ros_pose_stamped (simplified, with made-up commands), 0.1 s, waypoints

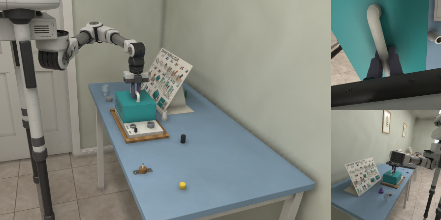R 579 -117 970, 1 0 -100, 98 -18 1, 13. Base. Camera -13 -1290 1490, 50 76 -41, 85 -52 7
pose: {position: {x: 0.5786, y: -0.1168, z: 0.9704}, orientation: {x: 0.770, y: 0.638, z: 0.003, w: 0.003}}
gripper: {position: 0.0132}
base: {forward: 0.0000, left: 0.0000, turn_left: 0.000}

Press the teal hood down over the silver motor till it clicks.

pose: {position: {x: 0.5781, y: -0.1171, z: 0.9743}, orientation: {x: 0.767, y: 0.642, z: 0.003, w: 0.001}}
gripper: {position: 0.0212}
base: {forward: -0.0003, left: 0.0001, turn_left: 0.000}
